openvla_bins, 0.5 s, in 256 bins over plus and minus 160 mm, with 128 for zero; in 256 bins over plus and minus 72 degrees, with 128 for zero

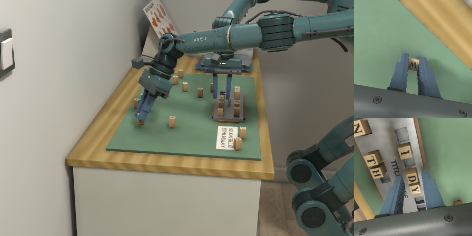R 138 -72 1595, -1 94 35, -99 -5 10, 27. L -100 -9 1430, -42 89 16, -40 -34 85, 15. Base. Camera 562, 2 -93 -36

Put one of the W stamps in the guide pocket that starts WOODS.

110 91 162 127 190 152 62 167 84 147 126 190 152 26 128 128 128
